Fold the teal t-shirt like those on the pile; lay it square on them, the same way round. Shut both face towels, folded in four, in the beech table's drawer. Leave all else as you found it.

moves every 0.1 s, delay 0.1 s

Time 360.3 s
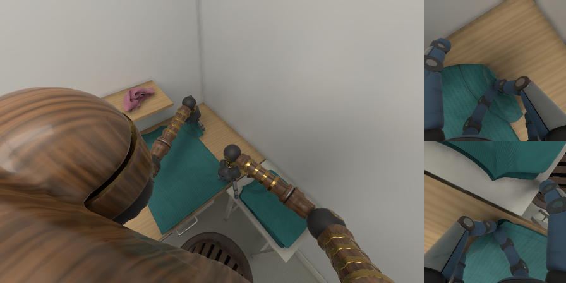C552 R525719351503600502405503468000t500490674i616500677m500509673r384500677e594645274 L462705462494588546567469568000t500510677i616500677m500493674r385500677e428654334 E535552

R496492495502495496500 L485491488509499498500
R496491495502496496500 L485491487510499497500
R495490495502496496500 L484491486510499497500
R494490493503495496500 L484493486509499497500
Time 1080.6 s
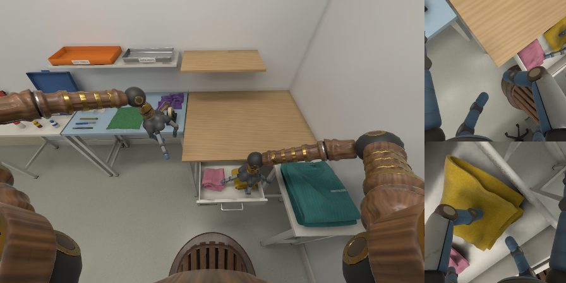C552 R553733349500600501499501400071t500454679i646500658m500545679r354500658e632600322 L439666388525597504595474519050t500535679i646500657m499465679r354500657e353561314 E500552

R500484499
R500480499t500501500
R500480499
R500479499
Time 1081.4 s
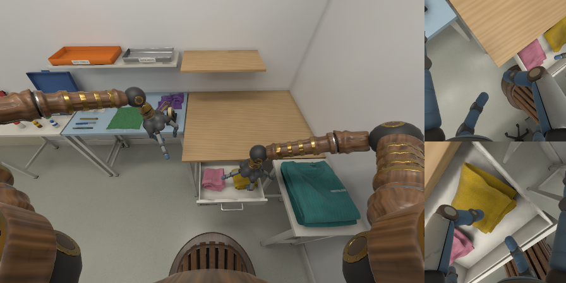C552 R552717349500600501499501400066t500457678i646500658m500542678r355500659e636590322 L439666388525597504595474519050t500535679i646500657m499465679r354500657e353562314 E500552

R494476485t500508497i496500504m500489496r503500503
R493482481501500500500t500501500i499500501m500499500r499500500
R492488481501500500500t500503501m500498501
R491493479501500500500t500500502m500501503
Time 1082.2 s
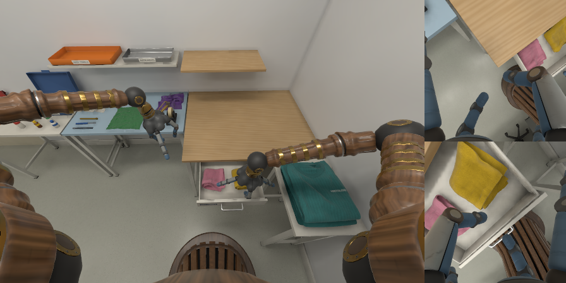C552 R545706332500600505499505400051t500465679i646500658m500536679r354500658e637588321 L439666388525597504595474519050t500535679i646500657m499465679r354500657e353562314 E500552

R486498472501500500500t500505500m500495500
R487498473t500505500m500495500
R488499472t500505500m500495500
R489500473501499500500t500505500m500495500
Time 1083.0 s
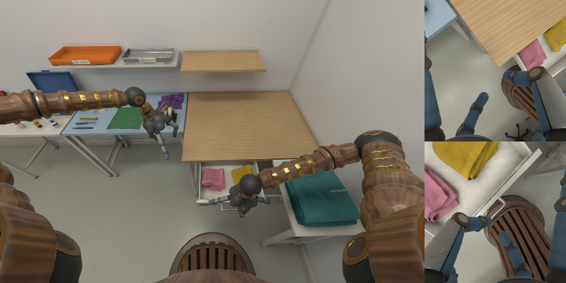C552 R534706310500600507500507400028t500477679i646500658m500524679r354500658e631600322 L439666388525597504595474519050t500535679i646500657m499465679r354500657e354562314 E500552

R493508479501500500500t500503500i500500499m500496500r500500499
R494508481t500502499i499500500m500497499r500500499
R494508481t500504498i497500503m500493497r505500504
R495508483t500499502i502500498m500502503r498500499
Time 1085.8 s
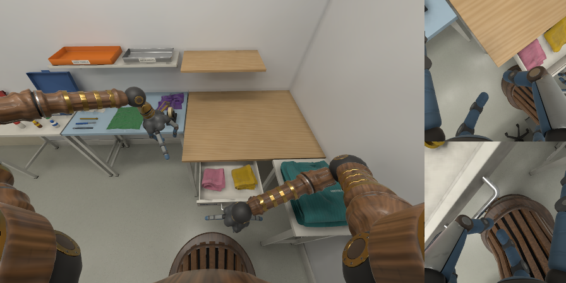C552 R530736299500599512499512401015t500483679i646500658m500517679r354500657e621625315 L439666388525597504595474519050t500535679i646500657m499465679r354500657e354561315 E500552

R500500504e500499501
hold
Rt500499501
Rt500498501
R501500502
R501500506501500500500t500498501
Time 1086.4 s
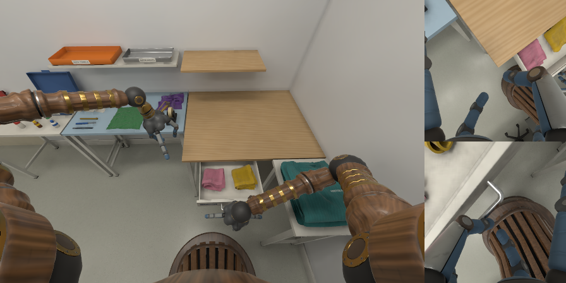C552 R530736301500599514499514401014t500483678i646500658m500517679r354500657e621625315 L439666388525597504595474519050t500535679i646500657m499465679r354500657e354562315 E500552

R501501509502500500500
R500501511502500500500t500494503
R500501513502499500500t500492504
R501501514503499500500t500490505
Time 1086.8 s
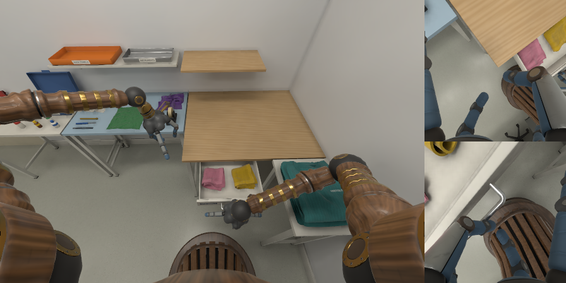C552 R529736304500599516499516401010t500488676i646500658m500517679r354500657e621624316 L439666389525597504595474519050t500535679i646500657m499465679r354500657e354562315 E500552

R501501514503500500500t500489505
R500501514502500500500t500488505
R500501515503500500500t500488505
R500501516503500500500t500489505
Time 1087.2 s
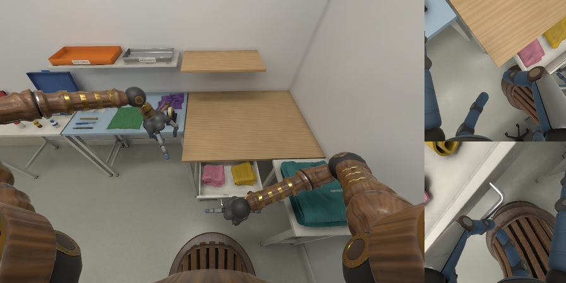C552 R529736309500598520500520402012t500485677i646500658m500517679r354500657e621623317 L439666389525597504595474519050t500535679i646500657m499465679r354500657e354562315 E500552

R500501516503500500500e501499500
R500501517503500500500t500490504
R500501517503500500500t500491504
R500501517503500500500t500491504
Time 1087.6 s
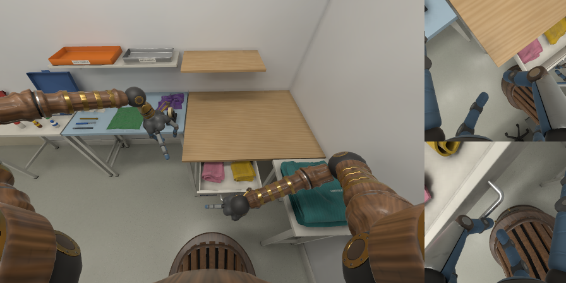C552 R529736316500597524500524403015t500482679i646500658m500517679r354500657e620623318 L439666389525597504595474519050t500535679i646500657m499465679r354500657e354562315 E500552

R500501517504500500500
R500501518504500500500
R500501518503500500500
R500501518503500500500t500493503
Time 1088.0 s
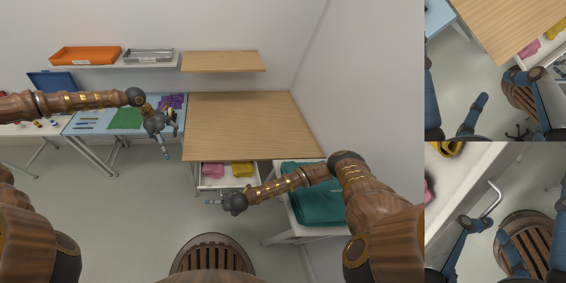C552 R529737323500596529500529404017t500481680i646500658m500517679r354500657e620622319 L439666389525597504595474519050t500535679i646500657m499465679r354500657e354562315 E500552

R500501518504500500500
R500500518504500500500
R500500518503500500500t500494502
R500500518503500500500
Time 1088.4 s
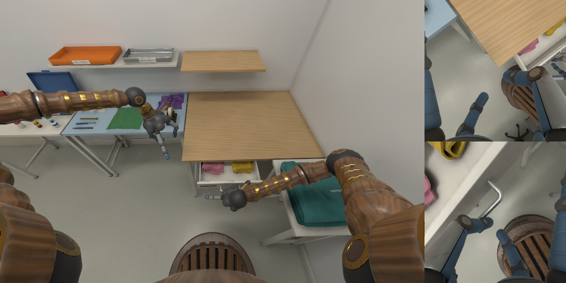C552 R529737330501594533500533406016t500481680i646500658m500517679r354500657e619622320 L439666389525597504595474519050t500535679i646500657m499465679r354500657e354562315 E500552

R500500518503500500500
R500500517503500501500t500493503
R500500517503500501500e500499500
R501500517503500500500e499500501
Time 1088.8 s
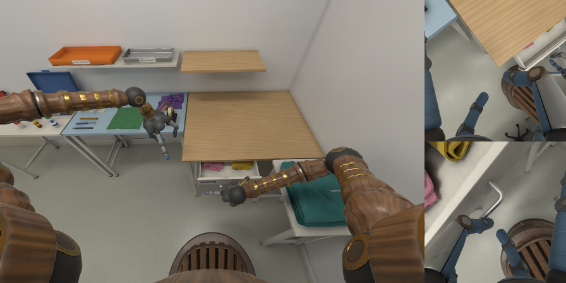C552 R529737337500593537499537407015t500482678i646500658m500517679r354500657e618621321 L439666388525597504595474519050t500535679i646500657m499465679r354500657e354562315 E500552

R501500517e498499503
R501499517502500500500
R501499516503500500500
R501500516503500500500
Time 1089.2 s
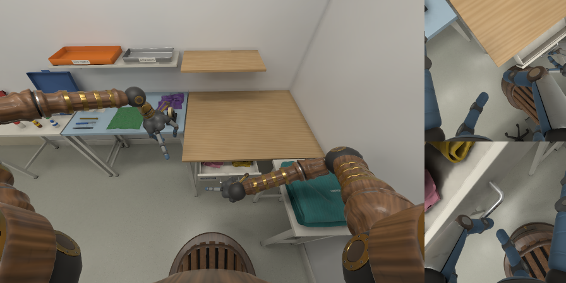C552 R528737343500592540499540408015t500483678i646500658m500517679r354500657e618620321 L439666389525597504595474519050t500535679i646500657m499465679r354500657e354561315 E500552

R500500515502500500500
R500500514502500500500t500492504
R501500514502500500500
R501500514502500500500
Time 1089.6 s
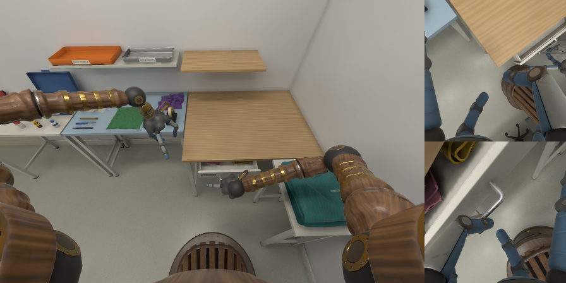C552 R528737349500591542500542409015t500482679i646500658m500517679r354500657e617620322 L439666388525597504595474519050t500535679i646500657m499465679r354500657e354561315 E500552

R501500513502500500500
R501499512502500500500t500493503
R501499510
Rt500493503
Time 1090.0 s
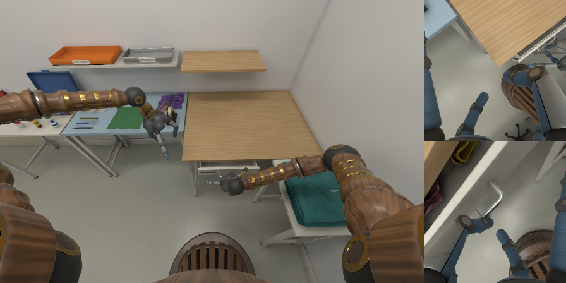C552 R528737353500589545500545411016t500482679i646500658m500517679r354500657e616620323 L439666388525597504595474519050t500535679i646500657m499465679r354500657e354561315 E500552

hold
hold
R501499503
R501499505t500494503
R501499507501500500500
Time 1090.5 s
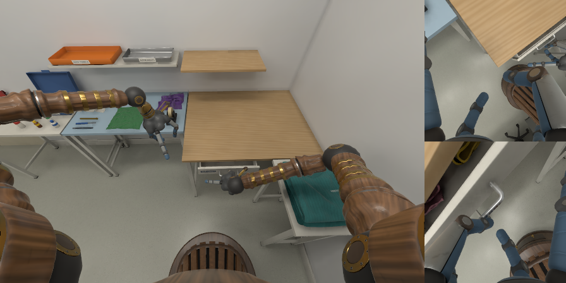C552 R528737354500589545500545411016t500482679i646500658m500517679r354500657e616619323 L439666388525597504595474519050t500535679i646500657m499465679r354500657e354561314 E500552

R501499508
R501499508
R501499508
R501499507501500500500t500492503
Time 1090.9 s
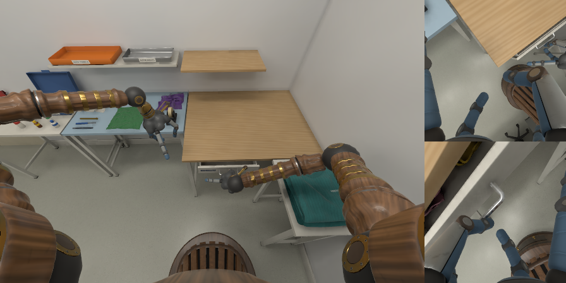C552 R528737357500589546500546411014t500483679i646500658m500517679r354500657e616619324 L439666388525597504595474519050t500535679i646500657m499465679r354500657e354561314 E500552

R501499507
R501499508
R501499508
R501499508t500491503
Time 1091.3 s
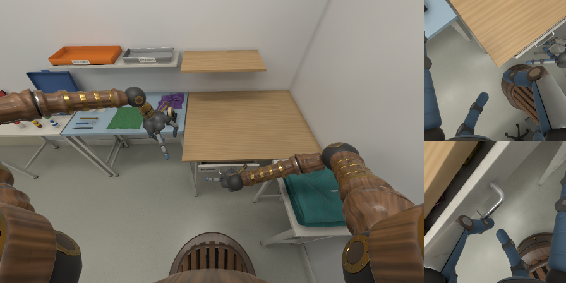C552 R528737359500589546500546411014t500483679i646500658m500517679r354500657e615619324 L439666388525597504595474519050t500535679i646500657m499465679r354500657e354561314 E500552

R501499508501501500500
R501499508
R501499508
R501499508501500500500
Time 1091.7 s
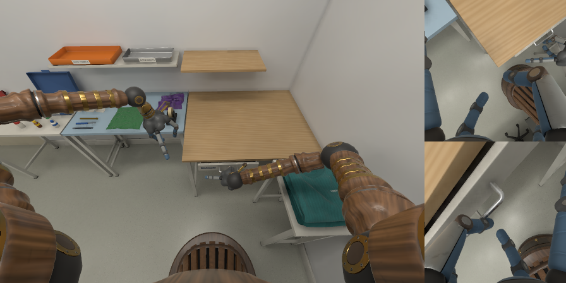C552 R528738362501588547499547412015t500482678i646500658m500517679r354500657e615618325 L439666388525597504595474519050t500535679i646500657m499465679r354500657e354561314 E500552

R501499508
R501499507t500492504
R501498507
R501498508
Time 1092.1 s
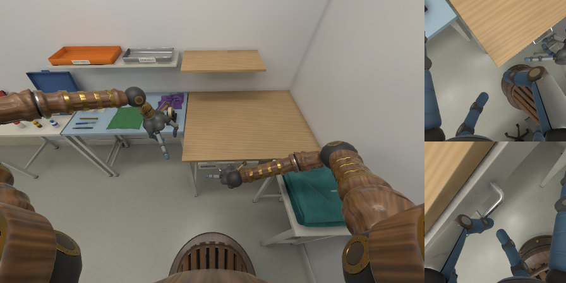C552 R528738364501588547499547412015t500482678i646500658m500517679r354500657e614618326 L439666388525597504595474519050t500535679i646500657m499465679r354500657e354561314 E500552

R501499508
R501499508
R501499507
R501499508
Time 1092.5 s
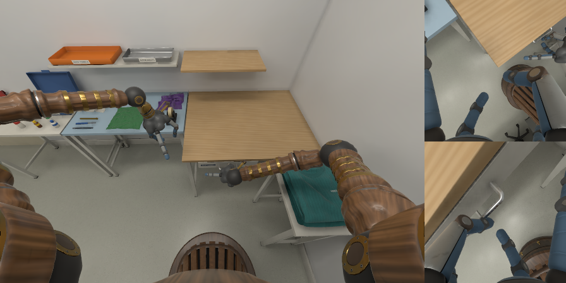C552 R528737367501588547499547412016t500482679i646500658m500517679r354500657e614617326 L439666388525597504595474519050t500535679i646500657m499465679r354500657e354561314 E500552

R501499509
R501500508
R501500507t500487506
R501500500t500485506
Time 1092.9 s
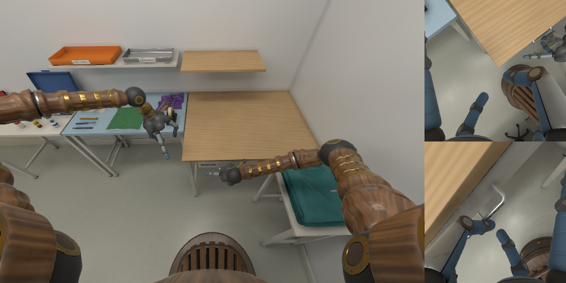C552 R528737368501588547499547412011t500487676i646500658m500517679r354500657e613617327 L439666389525597504595474519050t500535679i646500657m499465679r354500657e354562315 E500552

R501500499t500484507
Rt500485506
hold
Rt500486506
hold
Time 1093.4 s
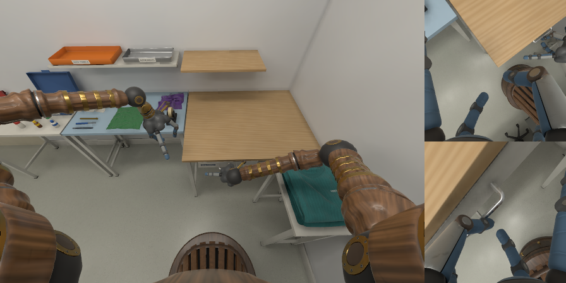C552 R528737367501588547499547412015t500483678i646500658m500517679r354500657e614617327 L439666388525597504595474519050t500535679i646500657m499465679r354500657e354562315 E500552

Rm500502500
R501499499t500486505
R501499494t500485505
R501498489m500502500
R501498486
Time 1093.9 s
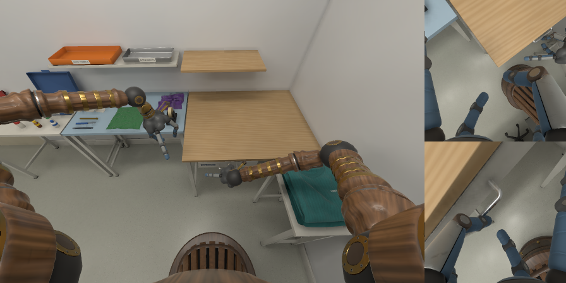C552 R528737365501588547499547412025t500475681i646500658m500519679r354500657e614618326 L439666388525597504595474519050t500535679i646500657m499465679r354500657e354561314 E500552

R502498484t500496501
R502498483t500506497m500502500
R501497483499500501500t500508496m500504501
R501495484497500500500t500508496m500502500
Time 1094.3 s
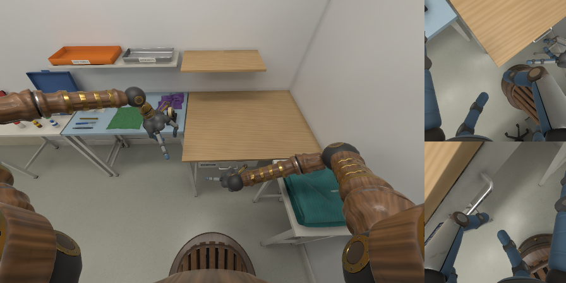C552 R528736358500588547499547412030t500471682i646500658m500520678r354500657e616618324 L439666388525597504595474519050t500535679i646500657m499465679r354500657e354561314 E500552

R501492484496500500500t500500498m500505500
R502490484496500500500t500501499m500502500
R503487483496500500500t500495500m500507500
R503485484496500500500t500499500m500502500
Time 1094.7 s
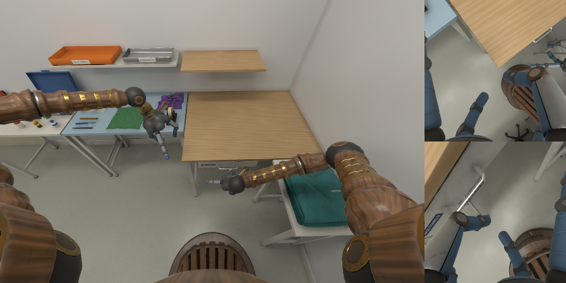C552 R529733351500591542499542409030t500475679i646500658m500524679r354500657e618617324 L439666388525597504595474519050t500535679i646500657m499465679r354500657e354561314 E500552

R503483485496500500500t500493500m500507500
R503482485495500500500t500499500m500502500
R503482487495500500500t500494500m500507500
R503482489495500500500t500499500m500502500
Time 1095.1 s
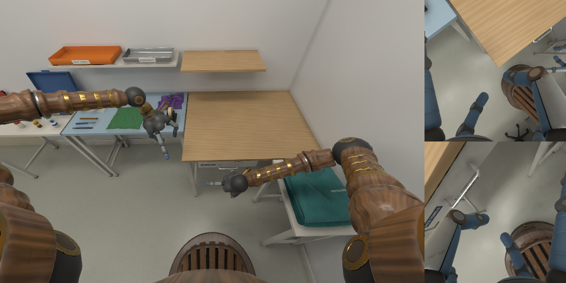C552 R530726345500593537499537407040t500470679i646500658m500529679r354500657e621612324 L439666388525597504595474519050t500535679i646500657m499465679r354500657e354561314 E500552

R503481490496500500500t500493500m500507500
R503481490496500500500t500498500m500502500
R504480489496500500500t500493500m500507500
R504479490497500500500t500499500m500502500e508487500
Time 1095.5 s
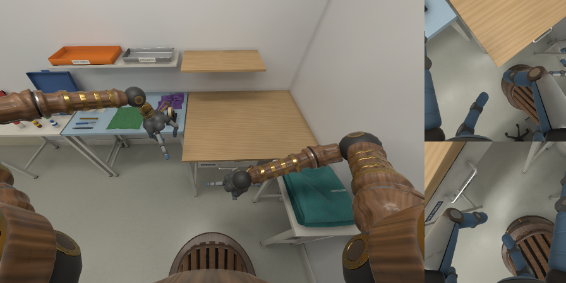C552 R531717340500595530499530405050t500465679i646500658m500534679r354500657e624606325 L439666388525597504595474519050t500535679i646500657m499465679r354500657e354561314 E500552

R504478491497500500500t500494500m500507500e508487500
R505478492496500500500t500499500m500502500e507485501
R506478492496500500500t500493500m500507500
R506477493496500500500t500498500m500501500
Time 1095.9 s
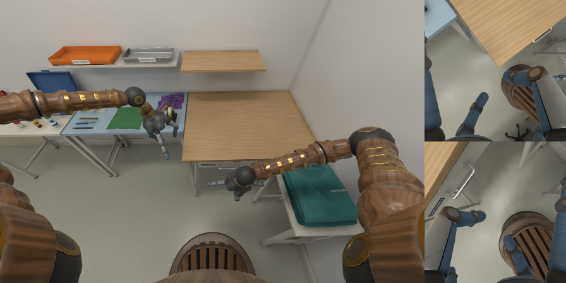C552 R533708336500597526499526403059t500461679i646500658m500540679r354500657e628600325 L439666388525597504595474519050t500535679i646500657m499465679r354500657e354561314 E500552

R505478493496500500500t500493500m500506500
R505478495496500500500t500499500m500502500
R506479497496500500500t500494500m500507500
R507480498497500500500t500499500m500502500
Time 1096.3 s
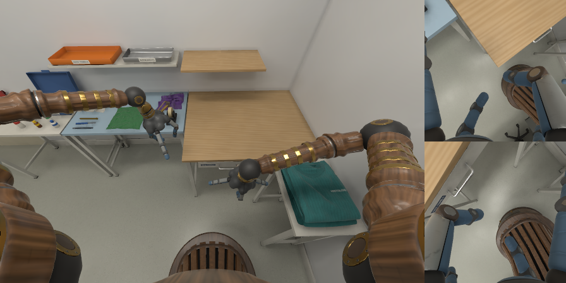C552 R535698334500598520499520402069t500456679i646500658m500544679r354500657e631592326 L439666388525597504595474519050t500535679i646500657m499465679r354500657e354561314 E500552

R507480499497500500500t500494500m500507500
R506481499497500500500t500499500m500501500
R507482500498500499500t500493500m500507500
R508482499498500499500t500499500m500501500
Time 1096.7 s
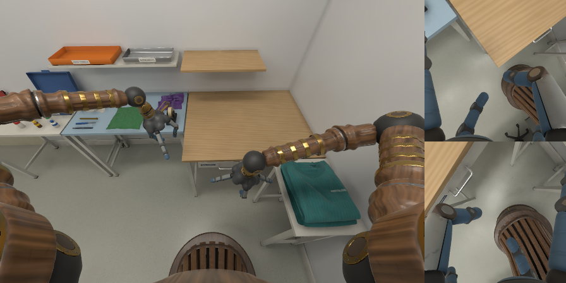C552 R538690333500599516499516401078t500451679i646500658m500549679r354500657e635583325 L439666388525597504595474519050t500535679i646500657m499465679r354500657e354561314 E500552

R508482500498500500500t500493500m500507500
R508484500498500500500t500499500m500501500
R509485500498500500500t500493500m500507500
R509485499498500500500t500499500m500501500
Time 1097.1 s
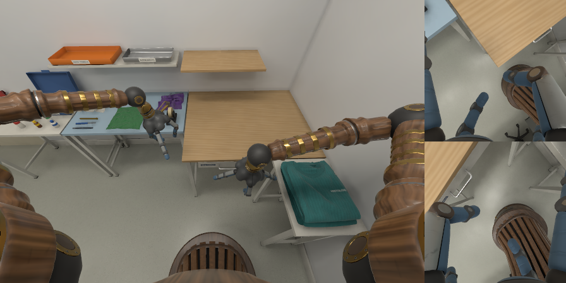C552 R541682334500599513499513401088t500446679i646500658m500554679r354500657e638575324 L439666388525597504595474519050t500535679i646500657m499465679r354500657e353561314 E500552

R508485499498500500500t500494500m500507500
R508486499498500500500t500499500m500501500
R508487500498500500500t500494500m500507500
R507488500t500490500m500510500
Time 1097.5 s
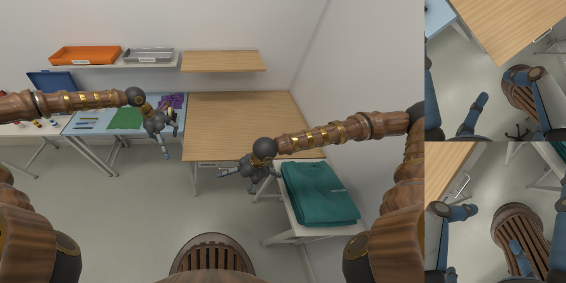C552 R545676333500599510499510401097t500442679i646500658m500558679r354500657e641569321 L439666388525597504595474519050t500535679i646500657m499465679r354500657e353561314 E500552

R505492499499500500500t500489500m500511500
hold
hold
hold
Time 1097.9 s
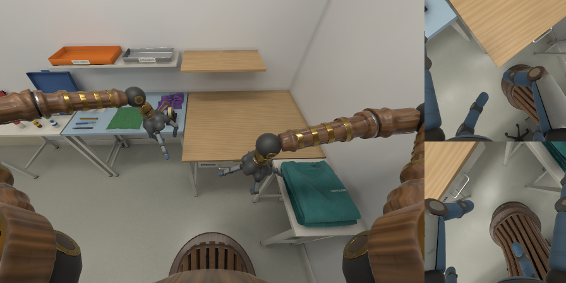C552 R546673334500600509499509400118t500431679i646500658m500568679r354500657e643565319 L439666388525597504595474519050t500535679i646500657m499465679r354500657e353561314 E500552

hold
hold
hold
hold
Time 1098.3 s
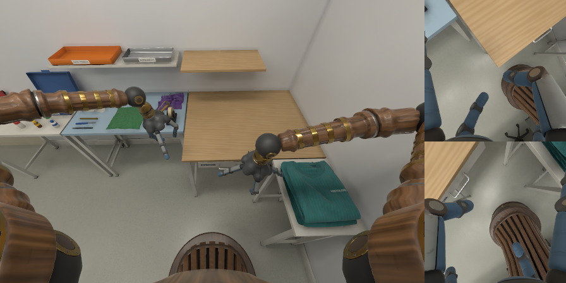C552 R546673334500600509499509400119t500431679i646500658m500569679r354500657e643565319 L439666388525597504595474519050t500535679i646500657m499465679r354500657e353561314 E500552

hold
hold
hold
hold
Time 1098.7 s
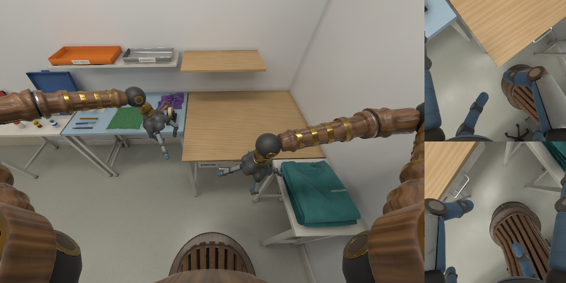C552 R546673334500600509499509400119t500431679i646500658m500569679r354500657e643565319 L439666388525597504595474519050t500535679i646500657m499465679r354500657e353561314 E500552

done
